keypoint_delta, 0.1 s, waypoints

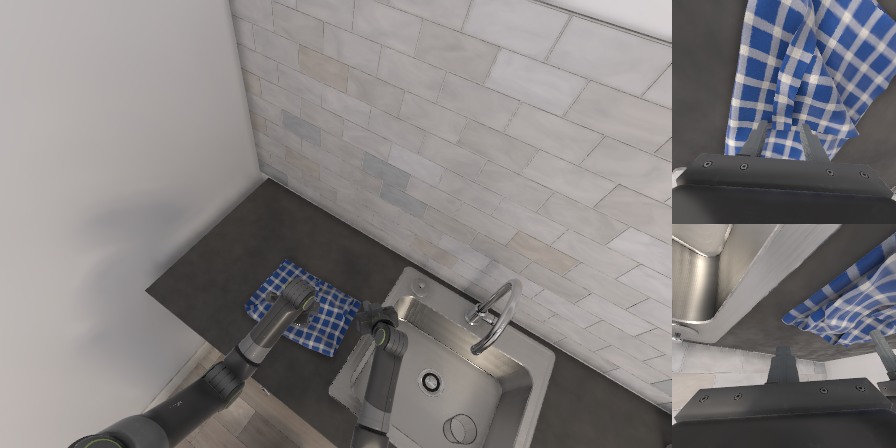R 153 1012 388, -17 68 71, -97 0 -23, 0. L -32 1050 369, 7 99 9, 21 -10 97, 47. Camera 1267, 5 83 56, 100 -6 0

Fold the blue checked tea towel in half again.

R500500500504500501495500499 L505499506492506484491498493
